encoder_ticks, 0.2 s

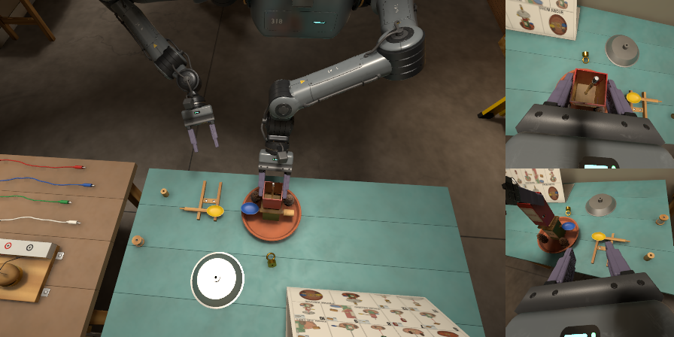R joints 62 89 -93 137 -6 -32 -97, 453 -275 199, 77 29 -57, 35 -94 0, 56. L joints 99 0 -113 87 -63 -34 -6, 596 -52 193, 70 -3 -72, -4 -100 0, 59. Torso joints 439. Base. Camera 953 -59 995, -47 -7 -88, -9 100 -3
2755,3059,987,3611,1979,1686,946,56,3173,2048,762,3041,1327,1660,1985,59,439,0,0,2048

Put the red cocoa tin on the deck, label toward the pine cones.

2755,3059,987,3611,1979,1686,946,56,3164,2046,756,3037,1335,1653,1982,55,439,0,0,2048
